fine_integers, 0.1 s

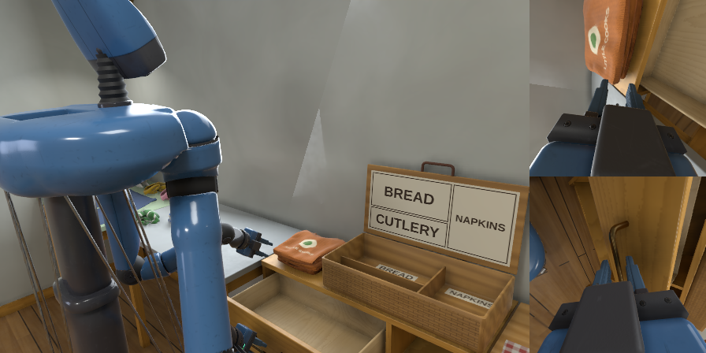R 287 -143 708, 71 0 -71, 71 1 71, 30. L 531 55 898, 82 -4 -57, -57 2 -82, 35. Base. Camera -349 -912 1547, 66 71 -27, 72 -69 -7
28679,-14263,70794,17516,17672,7304,2970,53120,5493,89798,-16111,16836,-8794,3477,0,0,0

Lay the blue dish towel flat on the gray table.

27420,-14285,71970,17518,17668,7303,2971,53133,5474,89792,-16109,16839,-8786,3477,-1,8,5
